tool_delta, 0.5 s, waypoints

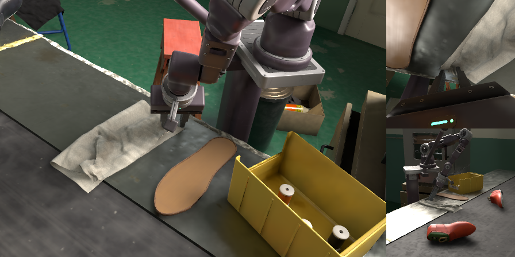R 18 581 718, -2 87 48, -100 3 -9, 33. Camera 1380, 7 64 77, 99 -11 0

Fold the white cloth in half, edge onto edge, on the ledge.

R496499494500500500500
